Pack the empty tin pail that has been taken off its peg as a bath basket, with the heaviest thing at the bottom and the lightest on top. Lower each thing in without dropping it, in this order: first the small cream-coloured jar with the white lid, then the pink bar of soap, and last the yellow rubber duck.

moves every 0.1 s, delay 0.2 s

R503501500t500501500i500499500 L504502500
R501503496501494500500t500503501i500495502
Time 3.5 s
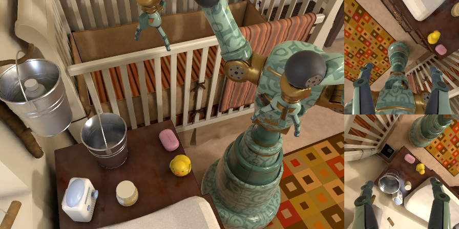C552 R488616402501600501589499454083t500450596i500549597e534599438 L559627341500600500411500546083t500550596i500451597e626600352

R497509493504487499500t500513503i500481504e473515492
R493514491506480498500t500504501i500494502
R491518489508474497500t500511502i500483502
R491519487510470498500t500499499i500502499
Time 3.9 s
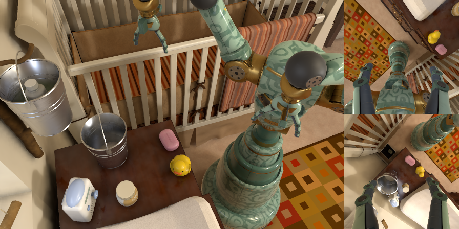C552 R486618400502600505594500466070t500458598i500539600e531600437 L559626340500600500411500546083t500550596i500451597e626600352

R491519487510470500500t500506500i500491500
R491520488510470501500t500492497i500513496 L504501501
R491520488510470502500t500492498
R490519488510470503500
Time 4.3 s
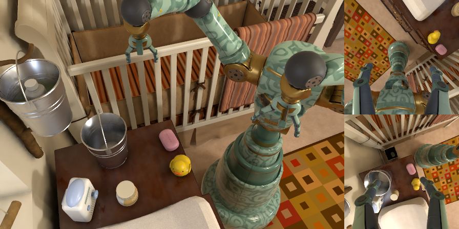C552 R480626395499598521600499510060t500462599i500533600e526603430 L559626340500600500411500546083t500550596i500451597e626600352

R490519488509470505500
R491520488508470506500
R491519488508470506500i500501500
R491519489507470507500
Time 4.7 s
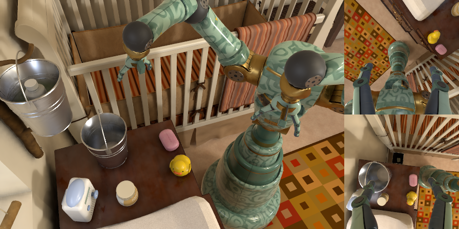C552 R474634390481593531585500553081t500453597i500545597e523605426 L559626340500600500411500546083t500550596i500451597e626600352

R491520489506470508500e479521511
R491520489505470509500e477523514
R491519489504471510500e481521516
R491518489503471510500
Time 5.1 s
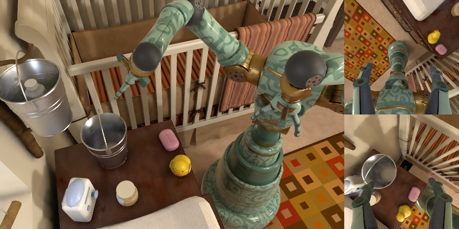C552 R468643385457586527553499585082t500453596i500546597e520608428 L559626340500600500411500546083t500550596i500451597e626600352

R491519490502470510500
R490519490501470510500
R490519490500470511500
R491517491499473510500
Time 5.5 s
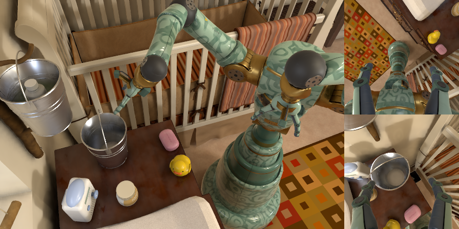C552 R462651380437577506509500600082t500453597i500546597e516613434 L559626340500600500411500546083t500550596i500451597e626600352

R493514492498477508500
R496509494498485505500
R500504497499494502500
hold
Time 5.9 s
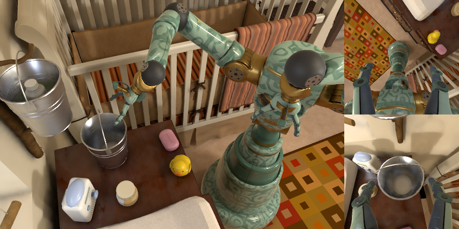C552 R457658376429567478470500595082t500453597i500546597e510623444 L559626340500600500411500546083t500550596i500451597e626600352

hold
hold
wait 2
R504499500
hold
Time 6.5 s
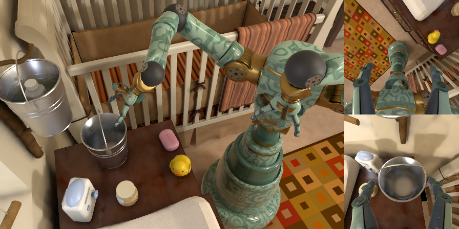C552 R457658376429567477469500595082t500453597i500546597e510624444 L559626340500600500411500546083t500550596i500451597e626600352

hold
hold
R487503493499500502500
R472507488498500504500
R469510487499500504500 L503502499
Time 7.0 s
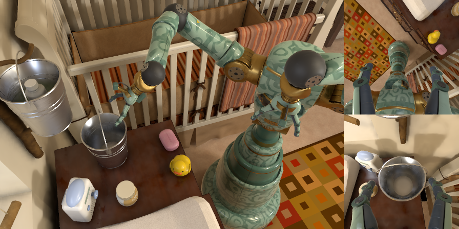C552 R458658376429567477469500595082t500453597i500546597e510624444 L559626340500600500411500546083t500550596i500451597e626600352

R475512489499500503500
R493515495
R511516502
R523515507500500498500
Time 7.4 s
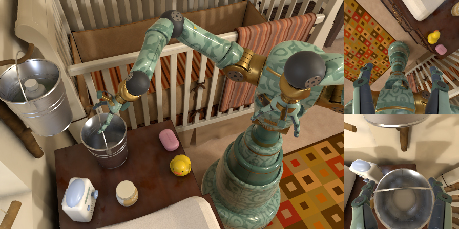C552 R444662371426563476469500595082t500453597i500546597e507625436 L559626340500600500411500546083t500550596i500451597e626600352

R527514508501500497500
R525517506501500497500
R519519504501500497500
R513518503501500497500
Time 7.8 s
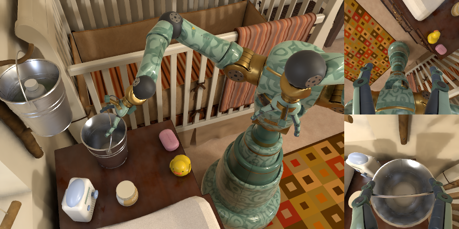C552 R451668374427564476469500595083t500453596i500547597e507628440 L559626340500600500411500546083t500550596i500451597e626600352

R509512501
R508493500501499497500
R509475497502499494500
R512475482503496492500
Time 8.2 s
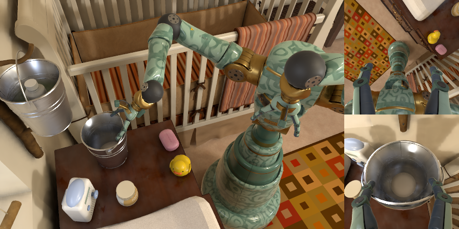C552 R456676375429567477469500595082t500453596i500546597e506631443 L559626340500600500411500546083t500550596i500451597e626600352

R515485466504491490500
R515495457505488488500
R515500454505488488500
R516501453506488489500
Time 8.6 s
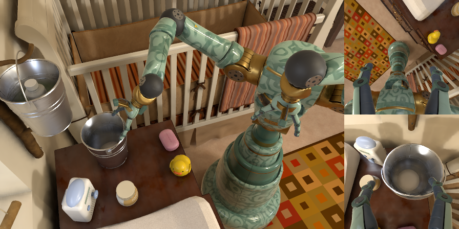C552 R460667368439576476463500593082t500453596i500546597e508623436 L559626340500600500411500546083t500550596i500451597e626600352

R516501454506488490500
R515501459505489491500
R513500468504491492500
R509500482502495496500
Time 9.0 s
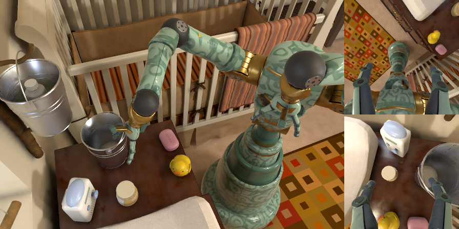C552 R466667347458587474446499584082t500453596i500546597e510620415 L559626340500600500411500546083t500550596i500451597e626600352

R505501495501498499500
hold
hold
hold
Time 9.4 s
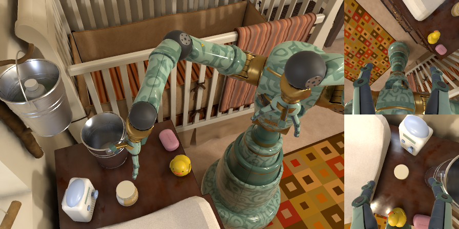C552 R469667338467591474439500579082t500453596i500546597e511622406 L559626340500600500411500546083t500550596i500451597e626600352

hold
R504501501
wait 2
R502516500501498498500
R501532498503495496500
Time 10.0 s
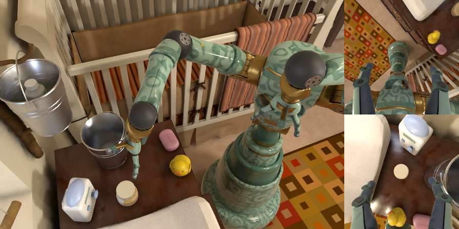C552 R469667338466591474439500579082t500453596i500546597e511622406 L559626340500600500411500546083t500550596i500451597e626600352

R500542497504493495500
R500545497505493495500
R501540498505494495500
R502531499503495496500
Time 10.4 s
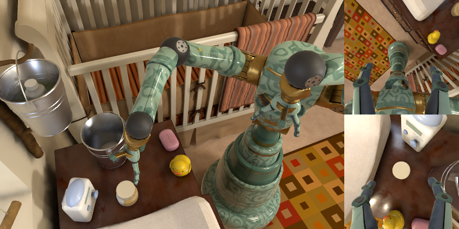C552 R468679337473593476434500575082t500453596i500546597e509627403 L559626340500600500411500546083t500550596i500451597e626600352

R503517500
hold
hold
hold
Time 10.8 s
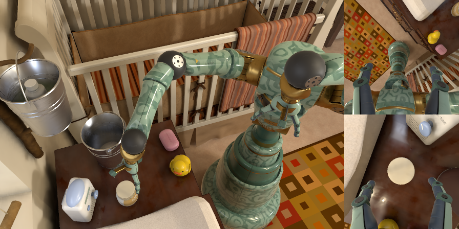C552 R467693336480596479429500570082t500453596i500546597e507634399 L559626340500600500411500546083t500550596i500451597e626600352

hold
R504501501
R502507500501499500500t500510500i500488500
R499518497t500512500
R499524495t500511500i500489500
R500521496t500507500i500489500
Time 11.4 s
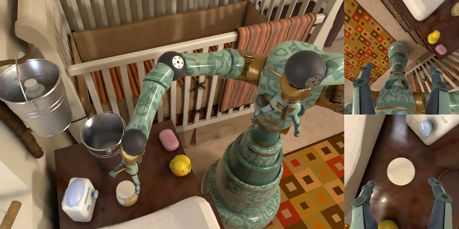C552 R467694336480596479429500570078t500455597i500544597e507635398 L559626340500600500411500546083t500550596i500451597e626600352

R501514498t500505500i500495500
R503506501t500503500i500496500
Rt500497500i500495500
Rt500502501i500487499
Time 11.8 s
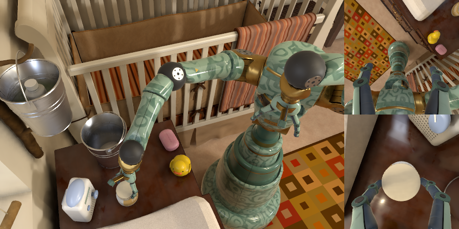C552 R464703334480596479428500570055t500466597i500532597e507641394 L559626340500600500411500546083t500550596i500451597e626600352

Rt500508501i500482498
Rt500511500i500486498
Rt500516498i500483497
Ri500482497
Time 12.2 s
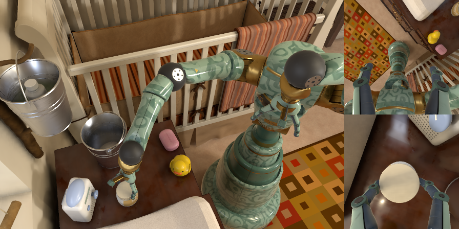C552 R464703334480596479429500570053t500464597i500528597e507641394 L559626340500600500411500546083t500550596i500451597e626600352

hold
Rt500513500i500481497
hold
hold
R504499501
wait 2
